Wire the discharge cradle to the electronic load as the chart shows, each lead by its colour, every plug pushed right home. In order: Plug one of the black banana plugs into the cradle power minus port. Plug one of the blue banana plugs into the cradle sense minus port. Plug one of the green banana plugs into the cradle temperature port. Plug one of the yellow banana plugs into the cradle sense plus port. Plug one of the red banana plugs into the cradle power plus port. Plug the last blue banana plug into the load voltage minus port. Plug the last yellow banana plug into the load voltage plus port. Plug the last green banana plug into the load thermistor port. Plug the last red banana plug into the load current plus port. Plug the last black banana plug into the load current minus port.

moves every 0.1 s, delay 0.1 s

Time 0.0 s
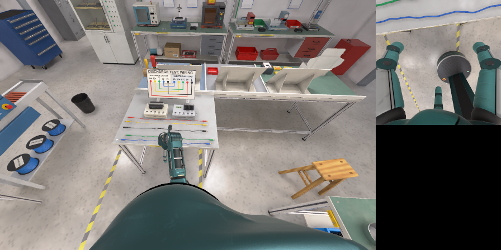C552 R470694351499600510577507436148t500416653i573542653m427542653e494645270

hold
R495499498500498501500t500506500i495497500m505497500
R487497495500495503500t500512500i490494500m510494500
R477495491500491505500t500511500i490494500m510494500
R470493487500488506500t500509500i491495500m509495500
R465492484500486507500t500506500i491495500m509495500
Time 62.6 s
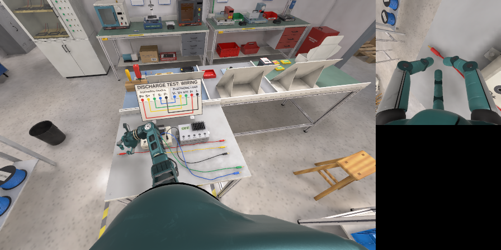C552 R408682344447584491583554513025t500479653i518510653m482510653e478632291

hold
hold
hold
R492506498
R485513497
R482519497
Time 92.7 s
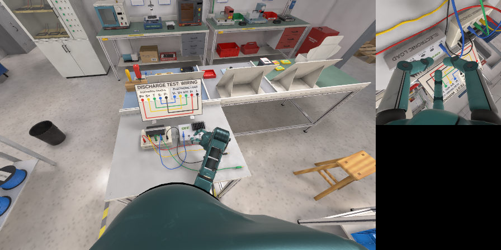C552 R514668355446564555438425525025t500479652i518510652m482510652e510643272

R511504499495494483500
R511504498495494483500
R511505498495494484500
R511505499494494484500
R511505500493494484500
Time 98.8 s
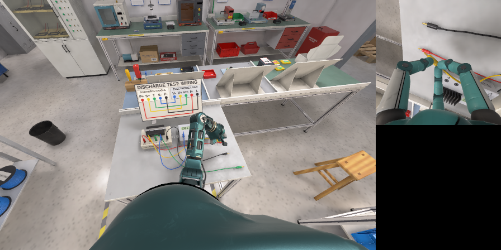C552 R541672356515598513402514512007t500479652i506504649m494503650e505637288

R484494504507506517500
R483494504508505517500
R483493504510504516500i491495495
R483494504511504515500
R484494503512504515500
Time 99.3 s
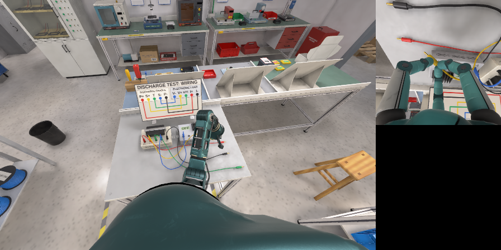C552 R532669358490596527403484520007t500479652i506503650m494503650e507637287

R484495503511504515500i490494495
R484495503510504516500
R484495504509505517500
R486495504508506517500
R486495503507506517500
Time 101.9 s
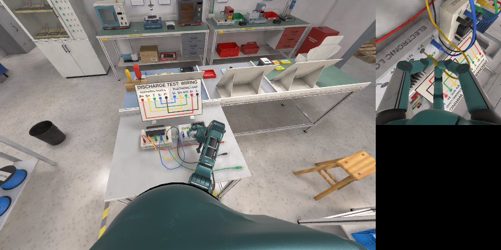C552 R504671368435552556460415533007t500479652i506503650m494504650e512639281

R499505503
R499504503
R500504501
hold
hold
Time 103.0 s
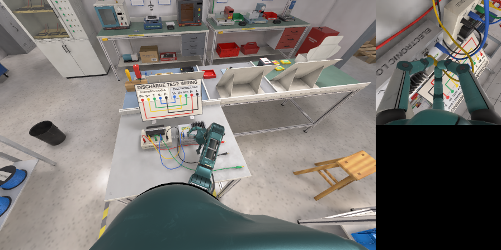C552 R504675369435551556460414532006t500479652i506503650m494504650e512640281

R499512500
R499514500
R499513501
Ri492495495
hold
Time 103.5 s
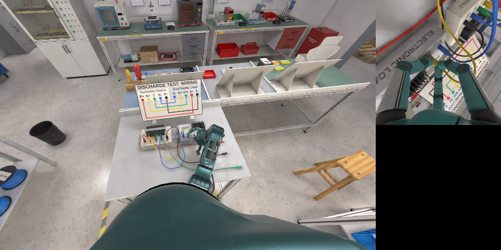C552 R504677370434550557461413530007t500480652i506503650m493504650e512640281

R499512501
hold
R499511500t500501501i509505502m489506503
R499506500499500500500t500500501i515509502m485508503
R500500500500500500500i517510503m484509503
R500495503t500499500m489507502
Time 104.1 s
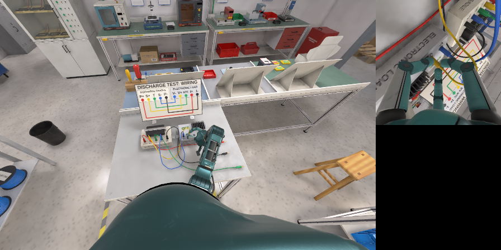C552 R504678368434550557461413531021t500480653i515509652m484509652e512640280

R500495501501500500500t500500499i501501500m498501500
Ri497498500m503498500
Ri496497500
Rm503498500
hold
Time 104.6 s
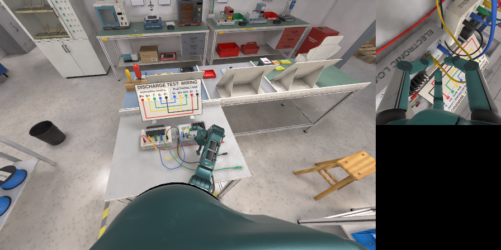C552 R504676368434549557461413530026t500479652i519511653m481511653e512640279

R501500499
R508497493
R516493486
R523485479502501499500
R527479476503501498500
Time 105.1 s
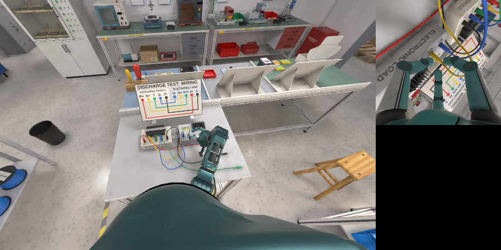C552 R509674364435549558461413530025t500480652i518510653m482511653e513641278

R526480477503499493500
R524485479502498488500
R520494484500496485500
R516501487498495483500
R514504489497494483500
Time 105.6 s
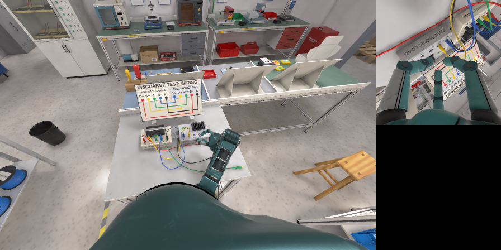C552 R522667353443559557444421525025t500480652i518510653m482511653e514643272

R514505489496494483500
R515505488495494483500
R515505488494494484500
R514504488494494484500
R514505489494495484500
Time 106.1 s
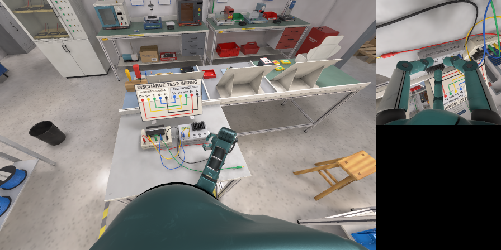C552 R531670347459579546420445523025t500480652i518510653m482511653e513643271

R515505488493495484500
R516505488492495484500
R516506488491495485500
R516506487490495485500
R517506486491495485500
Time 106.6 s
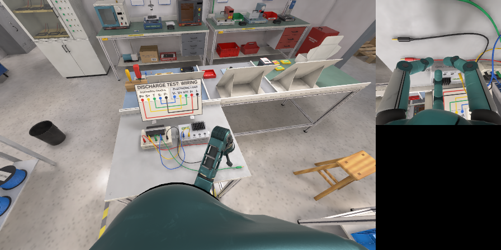C552 R540673339481594530405474520025t500480652i518510653m482511653e511644271

R516506487492495484500
R515507487493494484500
R516507487494494484500
R516506487495494484500
R515506487495494483500
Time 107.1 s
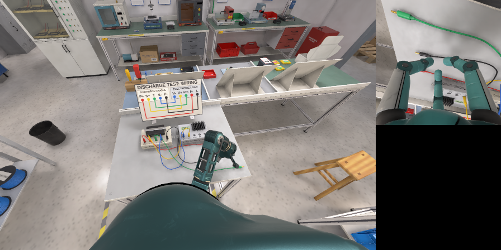C552 R550677332507598516401506511025t500480652i518510653m482511653e507645268

R515506487495494483500
R515507487495494483500
R515507487495493484500
R515506487495493484500
R514506488496494485500
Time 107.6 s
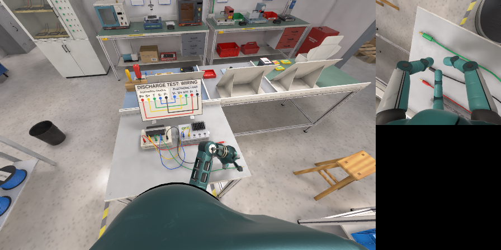C552 R559680325536593510407536497025t500480652i518510653m482511653e503648258

R512506489497495486500
R510505491497496489500
R506503494498497492500
R503501497499498496500
hold
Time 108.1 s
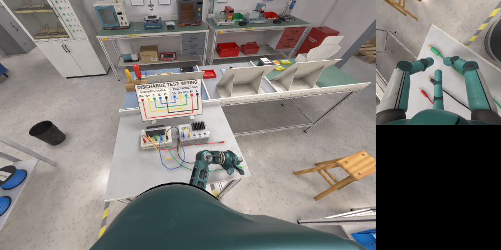C552 R565682320554584509417554487025t500480652i518510653m482511653e500649250

hold
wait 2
R508506501500501500500
R516512502500502500500
R519519503
R518523503500501499500
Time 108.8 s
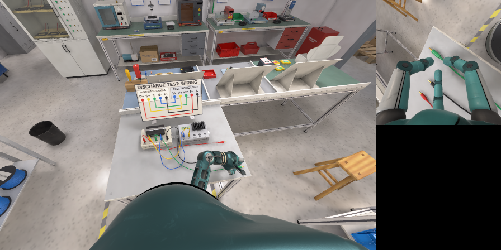C552 R569685320554584508417554488025t500480652i518510653m482511653e501649252

R511521501500501499500
R504515500
R500508500
hold
hold
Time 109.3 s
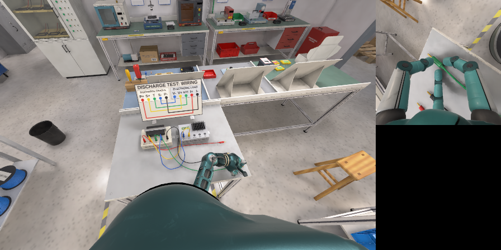C552 R574693322555583507417555489024t500480652i517510652m483510652e503648255

Ri493496501m507496501
Ri487493494m513493494
R500505499i489494494m511493494
Ri496498497m504497497
Ri496497498m504497498
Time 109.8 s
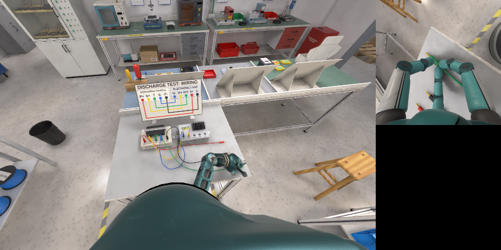C552 R574694321554584507417555489009t500480652i508505649m492505649e503648254

Ri495497498m505497498
Ri493496497m507496497
Ri493496496m507496496
Ri492495496m508495496
hold
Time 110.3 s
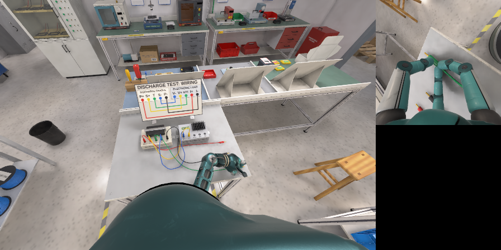C552 R574694321554584507417555489008t500480652i507504649m493504649e503648254

Rm508495495
Ri492495495m508495495
R500498500
R500488500
R499476500500500501500
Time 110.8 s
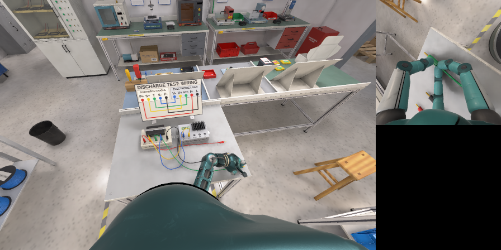C552 R574694321554584507417555489007t500479652i506504649m494503649e503648254

R495464504501502504500
R491459508503504508500
R486466513504505512500
R482479516504506516500
R480488518505507517500
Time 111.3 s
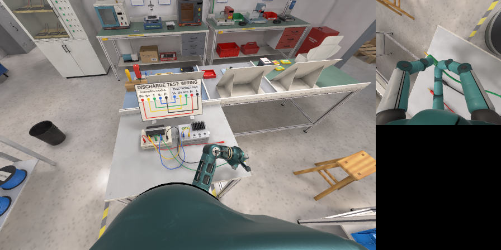C552 R569677324545589508411545495007t500479652i506504649m494503649e504648259

R480492518505508517500
R481493518505507517500
R481493518505507518500
R480493517506507518500
R479493517507507517500
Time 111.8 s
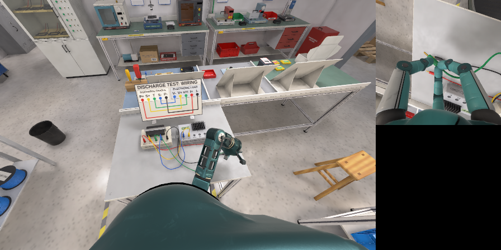C552 R558672334516598513402514511007t500479652i506504649m494503649e509644272

R479493518508506516500
R478493518510505516500
R478494518511504515500
R479494517512504515500
R480494517512504515500
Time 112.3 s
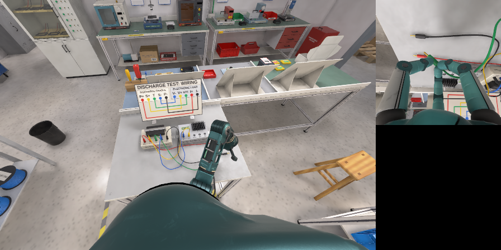C552 R545669344488595529404482521007t500479652i506504649m494503649e512641277

R480494516511505515500
R481495515509505516500
R482495515508505517500
R482495515507506517500
R482495515506506518500
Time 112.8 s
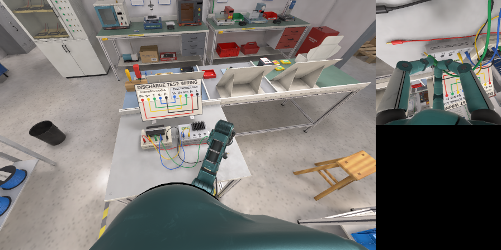C552 R532665354464579549418448523007t500479652i506504649m494503649e514641277

R482496515506506518500
R483496515505506518500
R482497514503505518500
R481499516501505518500
R481506517497503516500
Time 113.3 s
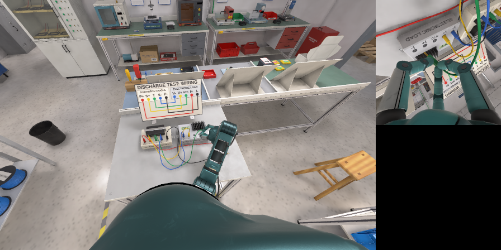C552 R523662362447561559440424525007t500479652i506504649m494503649e516640278

R481512517493501513500
R485515514493500508500
R489515510495499504500
R494509505497499502500
hold
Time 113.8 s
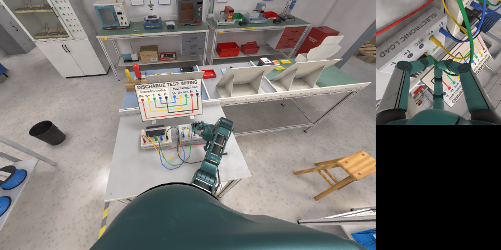C552 R513669370437555555458416535007t500479652i506504649m494503649e517636285

hold
hold
hold
R500503499
R499505499501499500500
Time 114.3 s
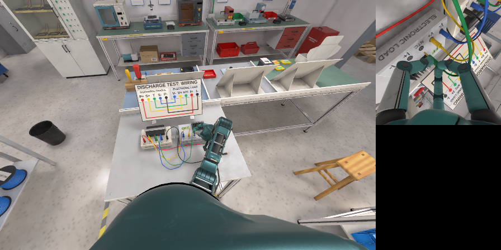C552 R513669370437555555458416535007t500479652i506504649m494503649e517636285

R499506498
R500506499501499501500
R499506501
R499505504
R499504502
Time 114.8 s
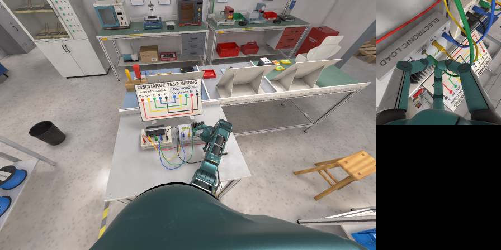C552 R512672370435553554458415533007t500479652i506504649m494503649e516637285

R500503500i491495495
R500503499
R500501500
hold
hold
R500503500
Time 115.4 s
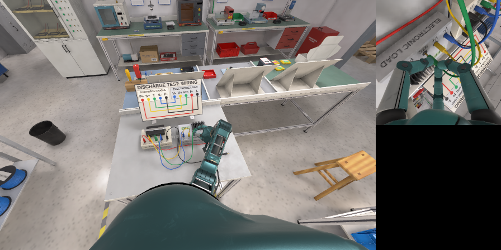C552 R512673370435553554458415533007t500479652i506503649m494503650e516637285

R500506500
R500509499
R500510499
R500510500
R500512500
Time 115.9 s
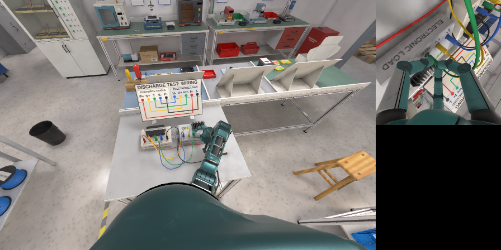C552 R513675371435553555458415533007t500479652i506504650m494504650e516637285

R500514500
R499514500
R499512500
hold
hold
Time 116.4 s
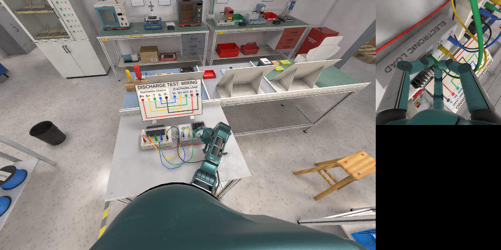C552 R513677371435552555459415531008t500480652i507504650m493504650e517637286

R500506500499500499500i513507503m487508503
R500500500500500499500i515509503m484509503
R499499500i517510504m483510504
Ri507504502m493504502
Ri499500500m501499500
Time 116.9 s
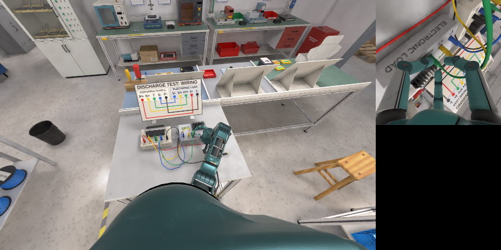C552 R513677370435552555458415532030t500480652i521512653m479512653e516637283

Ri496498499
Rm504498499
hold
hold
hold
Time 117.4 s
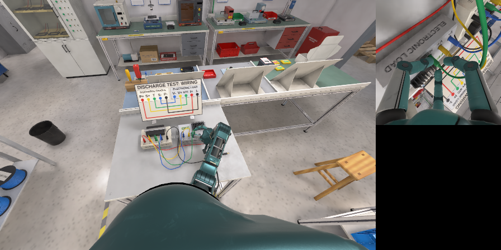C552 R513677370435552555458415531026t500479652i519511652m482511652e516637283

hold
R508496493
R518492485
R525483479501500500500
R528476476502500498500
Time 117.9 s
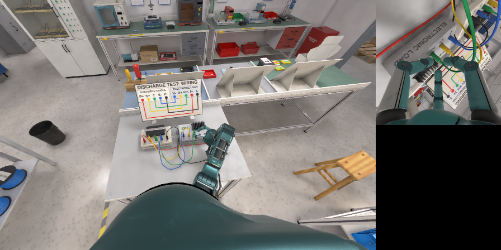C552 R518674366435552556458415531025t500479652i518511652m482510652e517638281

R524479482501498493500
R517488491498495487500
R512496499496494484500
R508503503495493483500
R506505503495493483500
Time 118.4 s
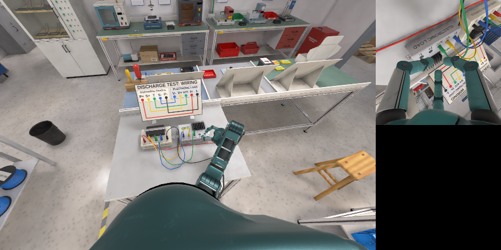C552 R529668360445568549437428529025t500479652i518511652m482510652e520637282

R506505503495493483500
R506505503494494483500
R506505503493494483500
R506505504493493483500
R506506504493493483500
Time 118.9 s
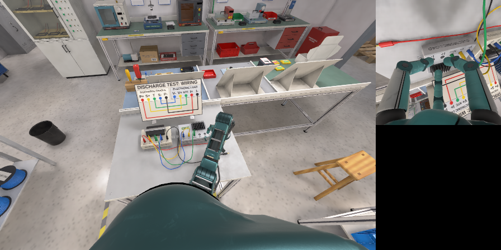C552 R533671361462586535416452527025t500479652i518511652m482510652e517635287

R506506503494494483500
R507505503494494483500
R506506502494494483500
R506506503495493483500
R506506503495493483500
